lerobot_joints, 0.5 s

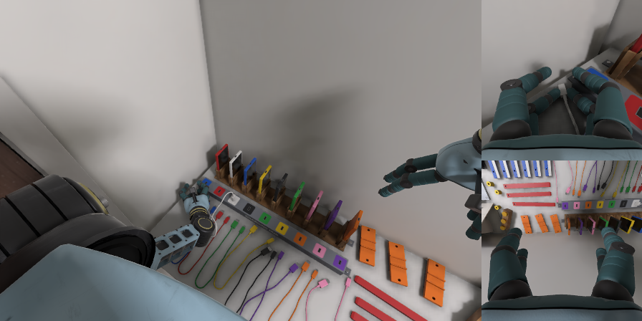R joints 94 36 -80 102 -84 101 157, 453 -110 427, 0 0 -100, 0 100 0, 112, tips 19 -66 131, 19 66 131, -19 66 131, -19 -66 131. L joints -13 19 -14 70 107 54 31, 396 457 27, 58 74 -34, 78 -62 0, 29, tips 19 22 131, 19 -23 131, -19 -9 129, -19 15 131. Torso joints 878. Base. Camera 116 44 772, 52 36 -78, 57 -82 0
{"right_j1.pos": 94.0, "right_j2.pos": 35.6, "right_j3.pos": -80.4, "right_j4.pos": 101.7, "right_j5.pos": -84.3, "right_j6.pos": 101.0, "right_j7.pos": 156.9, "right_grip.pos": 100, "right_thumb_x.pos": 18.6, "right_thumb_y.pos": -65.9, "right_thumb_z.pos": 131.2, "right_index_x.pos": 18.6, "right_index_y.pos": 65.7, "right_index_z.pos": 131.2, "right_middle_x.pos": -18.6, "right_middle_y.pos": 65.7, "right_middle_z.pos": 131.2, "right_ring_x.pos": -18.6, "right_ring_y.pos": -65.7, "right_ring_z.pos": 131.2, "left_j1.pos": -13.1, "left_j2.pos": 18.8, "left_j3.pos": -14.3, "left_j4.pos": 70.2, "left_j5.pos": 107.4, "left_j6.pos": 54.0, "left_j7.pos": 30.8, "left_grip.pos": 26, "left_thumb_x.pos": 18.6, "left_thumb_y.pos": 22.5, "left_thumb_z.pos": 131.3, "left_index_x.pos": 18.6, "left_index_y.pos": -22.6, "left_index_z.pos": 130.8, "left_middle_x.pos": -18.6, "left_middle_y.pos": -9.0, "left_middle_z.pos": 128.9, "left_ring_x.pos": -18.6, "left_ring_y.pos": 15.1, "left_ring_z.pos": 130.6, "t1.pos": 877.5, "forward.pos": 0.0, "left.pos": 0.0, "turn_left.pos": 0.0}

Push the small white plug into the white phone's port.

{"right_j1.pos": 94.1, "right_j2.pos": 35.7, "right_j3.pos": -80.4, "right_j4.pos": 101.9, "right_j5.pos": -84.3, "right_j6.pos": 101.1, "right_j7.pos": 157.1, "right_grip.pos": 100, "right_thumb_x.pos": 18.6, "right_thumb_y.pos": -65.8, "right_thumb_z.pos": 131.2, "right_index_x.pos": 18.6, "right_index_y.pos": 65.7, "right_index_z.pos": 131.2, "right_middle_x.pos": -18.6, "right_middle_y.pos": 65.7, "right_middle_z.pos": 131.2, "right_ring_x.pos": -18.6, "right_ring_y.pos": -65.7, "right_ring_z.pos": 131.2, "left_j1.pos": -20.2, "left_j2.pos": 23.7, "left_j3.pos": -15.0, "left_j4.pos": 78.1, "left_j5.pos": 106.3, "left_j6.pos": 50.2, "left_j7.pos": 31.6, "left_grip.pos": 26, "left_thumb_x.pos": 18.6, "left_thumb_y.pos": 22.2, "left_thumb_z.pos": 131.2, "left_index_x.pos": 18.6, "left_index_y.pos": -22.7, "left_index_z.pos": 130.8, "left_middle_x.pos": -18.6, "left_middle_y.pos": 2.4, "left_middle_z.pos": 123.3, "left_ring_x.pos": -18.6, "left_ring_y.pos": 3.3, "left_ring_z.pos": 125.8, "t1.pos": 877.5, "forward.pos": 0.0, "left.pos": 0.0, "turn_left.pos": 0.0}
